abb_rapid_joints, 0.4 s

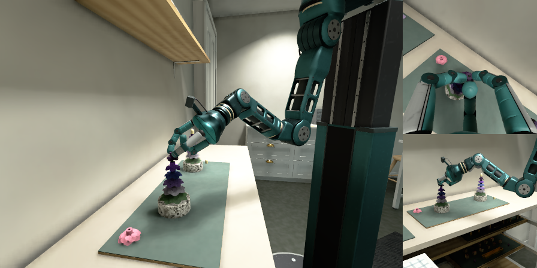R joints -9 8 114 28 -62 95, 593 92 1011, 78 -12 -61, -22 -97 -9, 17, tips 0 -16 142, 11 7 153, 19 -11 99. Torso joints 736. Camera 629 578 1149, -22 -96 -18, -97 22 -1
MoveAbsJ [-9.1,7.8,114.3,27.7,-62.1,94.9], vmax, fine, tool0;
g_MoveTo 17.2;
Set_thumb [0.0,-15.6,142.1];
Set_index [11.3,6.5,152.6];
Set_middle [19.0,-11.0,99.5];
Set_torso [735.8];

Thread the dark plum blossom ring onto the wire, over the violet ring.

MoveAbsJ [-9.1,7.4,113.5,27.9,-61.0,94.3], vmax, fine, tool0;
g_MoveTo 14.2;
Set_thumb [0.0,-15.1,143.1];
Set_index [7.4,4.6,151.7];
Set_middle [19.1,-11.0,99.8];
